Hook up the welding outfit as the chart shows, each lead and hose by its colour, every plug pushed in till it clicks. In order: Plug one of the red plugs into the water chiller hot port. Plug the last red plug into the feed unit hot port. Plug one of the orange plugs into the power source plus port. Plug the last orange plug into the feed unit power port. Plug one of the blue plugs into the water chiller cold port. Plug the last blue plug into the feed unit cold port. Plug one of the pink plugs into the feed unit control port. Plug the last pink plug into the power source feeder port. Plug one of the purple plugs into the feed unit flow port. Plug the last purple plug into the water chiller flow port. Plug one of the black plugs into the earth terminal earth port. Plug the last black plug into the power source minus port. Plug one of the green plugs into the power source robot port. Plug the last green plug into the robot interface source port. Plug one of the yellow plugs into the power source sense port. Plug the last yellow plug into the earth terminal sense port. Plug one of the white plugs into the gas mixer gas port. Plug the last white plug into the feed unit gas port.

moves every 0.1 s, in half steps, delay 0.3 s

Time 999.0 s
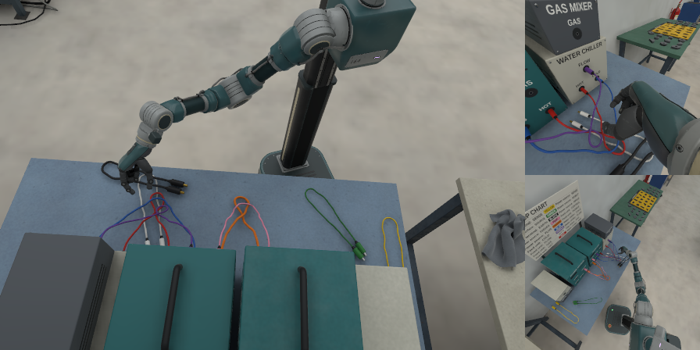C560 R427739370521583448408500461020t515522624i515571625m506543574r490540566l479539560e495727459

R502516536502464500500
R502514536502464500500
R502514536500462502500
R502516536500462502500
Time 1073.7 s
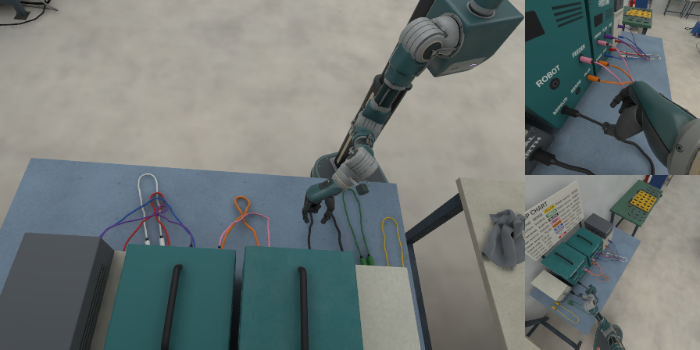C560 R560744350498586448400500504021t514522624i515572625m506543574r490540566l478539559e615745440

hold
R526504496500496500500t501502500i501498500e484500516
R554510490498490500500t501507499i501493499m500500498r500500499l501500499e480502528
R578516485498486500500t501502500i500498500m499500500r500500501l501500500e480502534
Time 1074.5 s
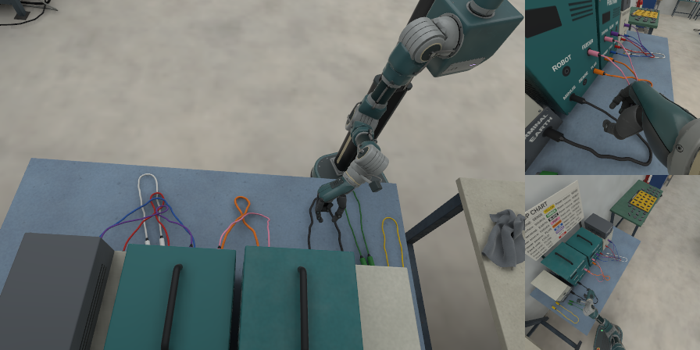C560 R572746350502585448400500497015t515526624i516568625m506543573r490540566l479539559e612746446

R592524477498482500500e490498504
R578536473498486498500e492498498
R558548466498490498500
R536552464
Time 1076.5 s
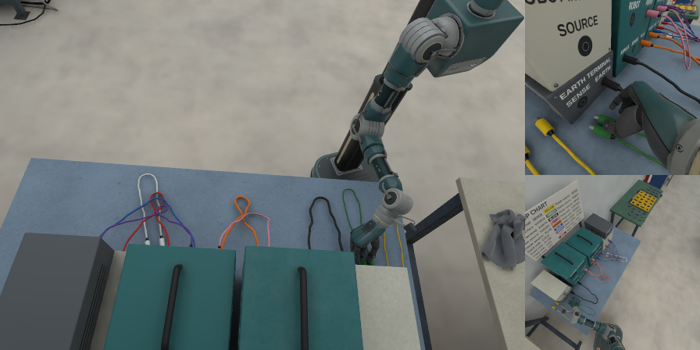C560 R604773326512583446402500478013t515527624i515567625m506543575r490540566l478538560e616745440

R506510504
R506510504
R504508502
R502504502
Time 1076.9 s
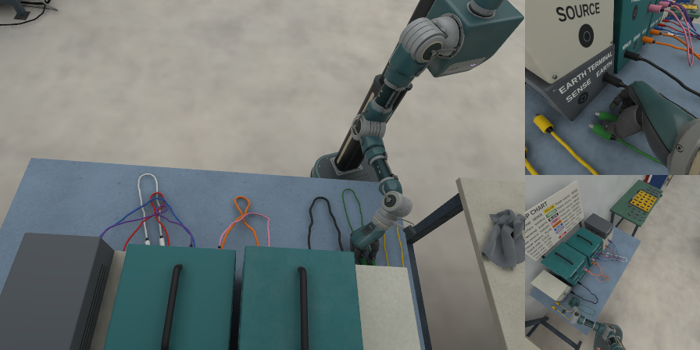C560 R605776325512583446402500478013t515527624i515567625m506543575r490540566l478539560e617746440

hold
Rt500504499i500496499m500500499r500500499l501500499
Rt500509498i501491498m500500497r500500497l501500497
Rt500511498i501490498
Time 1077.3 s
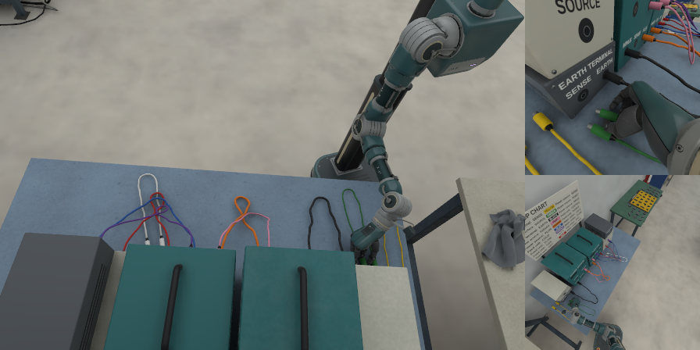C560 R605777326512583446402500478013t516527624i516567625m506543575r490540566l478539560e617746440

Rm500500497r500500497l500500497
Rt499499501i500502501m500500497r500500497
Ri500501500m500500499r500500499
R500498502t500500499i500500499m500500501r500500501l500500501
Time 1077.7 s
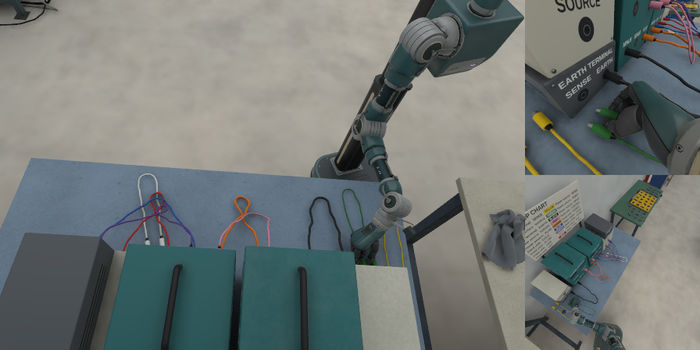C560 R605777326513583446402500478005t516532623i516561624m506543572r491540563l479539557e617746440

R502496502t500501499i500498499m500500502r500500502
R502494502t500500499i500499500
Rt500499500i500501500
Rt500498500i500502500
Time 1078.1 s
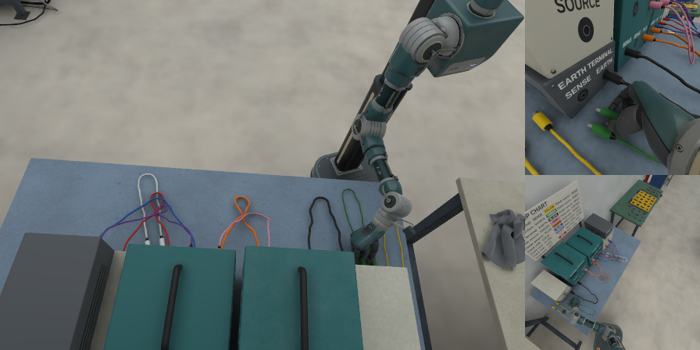C560 R605777326512583446402500478007t516531623i516562624m507543571r491540562l479539556e617746440

Rt499498501i499502501m500500503r499500503l500500503
Rt499501501i499500501
Rt499502501i499498501
Rt499504500i500496500
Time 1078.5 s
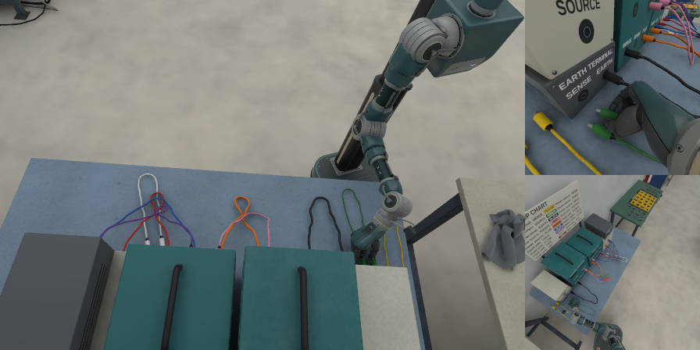C560 R605777326512583446402500478009t516530623i516564625m507543573r490540564l479539558e617746440

Rt500504500i501495500
Rt500501500
Rt501508498i502490497m500500499r500500499l501500499
Rt502520493i503480492m500500497r500500497l501500497
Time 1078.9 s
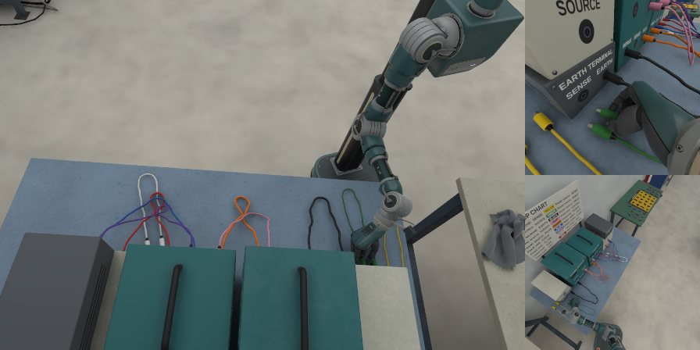C560 R605777326512583446402500478006t515532624i515562626m507543574r490540566l478539560e617746440

Rt504530487i505472486
Rm500500497r500500497l501500497
Rt504530487i506472487m500500497r500500497
Rm500500497l500500498
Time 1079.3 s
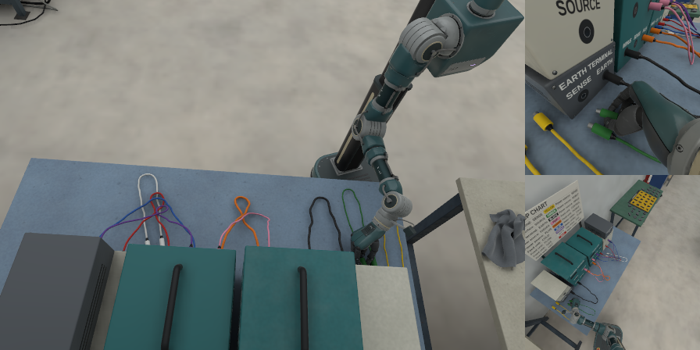C560 R605777326512583446402500478004t515533624i516559625m507543572r490540563l479540557e617746440

Rm500500497r500500497l500500498
R502496502
R502488502m500500497r500501497l500501498
R502478502
R500458502m500500497l500501498
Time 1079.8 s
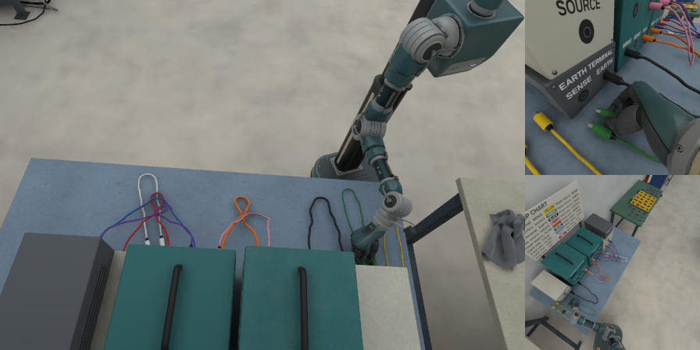C560 R605777326512583446402500478003t515534624i516560625m507544568r490540559l479540554e617746440

R500440504
R500420508m500501498r500501499l500501499e488494486
R500408514e486492484
R496402524500502500500e488494486
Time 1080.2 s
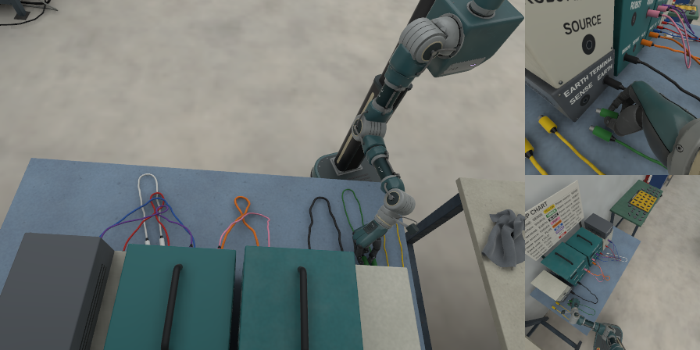C560 R605769326512583446402500478003t515534624i516560625m507544565r490540557l478541552e617745439

R494402536m500501499r500502499e490496488
R494400544500502500500e490494488
R492402546502504500500e490492484
R488404544e488490476
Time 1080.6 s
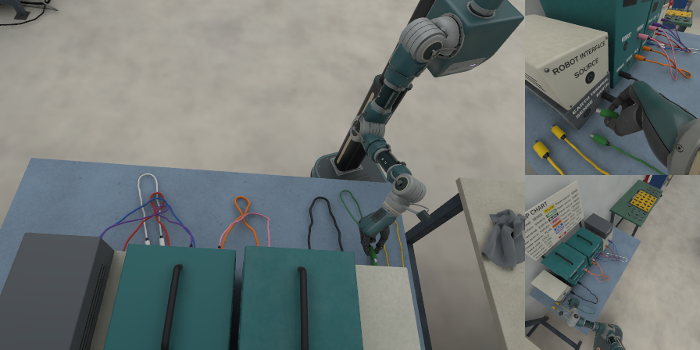C560 R604749330512583446402500479004t515534624i516560625m507545563r490542556l478542551e615744437

R482406542500504502500e484488470
R466412536500506502500e478484464
R448420528502508500500e470476460
R434426519502508500500e462470456
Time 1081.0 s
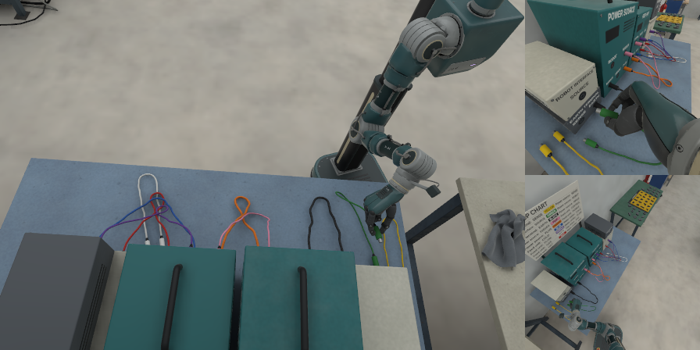C560 R601729339510583446402500482004t515534624i516560625m507546563r490543556l478542551e612743433

R426428515502508500500e458468458
R422432511502508500500e456466458
R422436509502508500500e456464464
R426462503500510502500e464472478
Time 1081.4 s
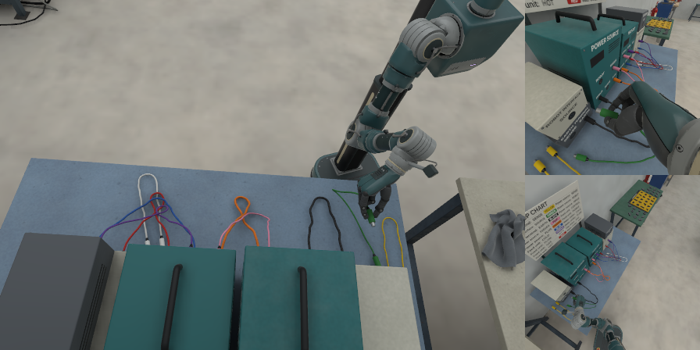C560 R588713343507584446401500487004t515534624i516560625m507546563r490543556l478542551e605737424

R430492495500510502500e474486496
R434532483502510500500e486500510
R440560476502512500500e498508520
R448580474502510502500e504516528
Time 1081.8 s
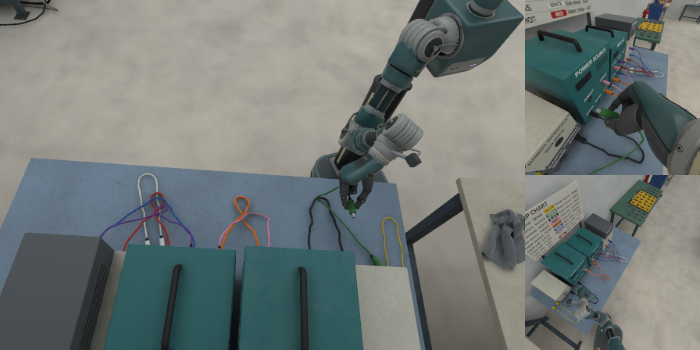C560 R571705343503585447400500494004t515534624i516560625m507546563r490543556l478542551e598732419

R456588478502508502500e508518530
R464594482500506500500e510520530
R470592482498506500500e510518528
R478580478
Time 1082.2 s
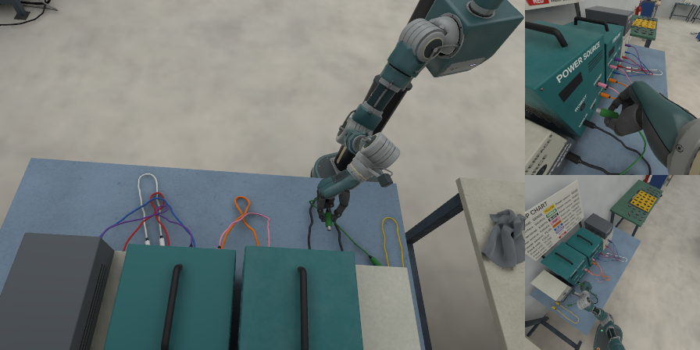C560 R560718338500586448400500500004t515534624i516560625m507546563r490543556l478542551e598733423

R486558472500502502500
R494534464
R498516458
R498504460
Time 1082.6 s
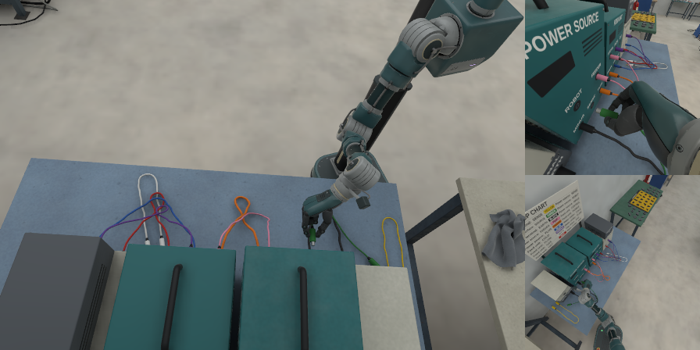C560 R554737332499586449400500503004t515534624i516560625m507546563r490543556l478542551e600736427

R500502468
R500500482
R502498494
hold
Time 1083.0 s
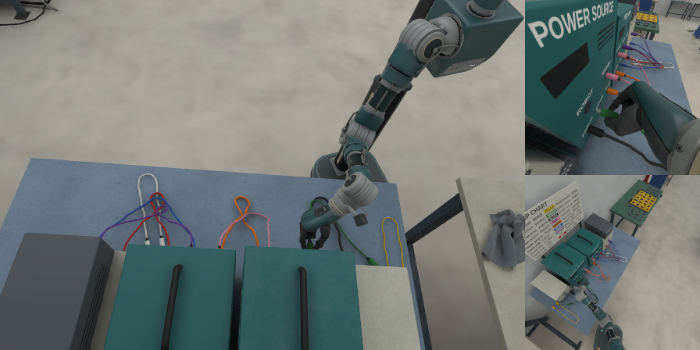C560 R553740324498586449400500503004t515534624i516560625m507546563r490543556l478542551e600734422

hold
hold
hold
hold
